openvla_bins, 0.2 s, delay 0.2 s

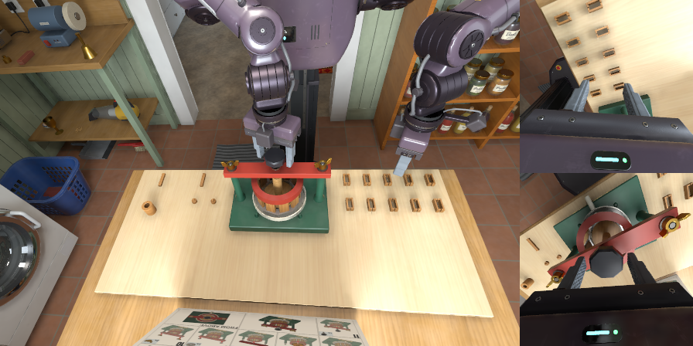R 36 -39 662, 11 60 79, 89 31 -35, 66. L 330 -28 653, 11 60 79, -46 74 -49, 54. Base. Camera 728, -11 -60 -79

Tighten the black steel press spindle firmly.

128 128 128 128 129 129 49 128 128 128 128 128 128 125 128 128 128
